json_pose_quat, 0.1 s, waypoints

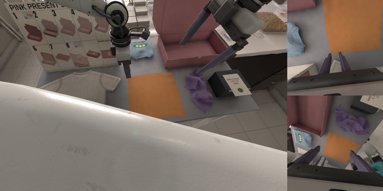R 476 -76 997, -4 34 -94, -83 -54 -16, 128. L 443 180 863, 0 0 -100, -92 -39 0, 30. Base. Head 15 62. Camera 132 17 1265, 45 12 -88, 26 -97 0
{"right": {"position": [0.476, -0.076, 0.997], "rotation": [0.141, -0.871, 0.460, 0.098], "gripper": 0.128}, "left": {"position": [0.443, 0.180, 0.863], "rotation": [0.002, -0.834, 0.552, 0.000], "gripper": 0.030}, "base": [0.000, 0.000, 0.000], "head": [0.263, 1.084]}

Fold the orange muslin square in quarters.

{"right": {"position": [0.482, -0.063, 0.962], "rotation": [0.056, -0.854, 0.514, 0.051]}, "left": {"position": [0.443, 0.180, 0.862], "gripper": 0.031}, "base": [0.000, 0.000, -0.001], "head": [0.257, 1.076]}
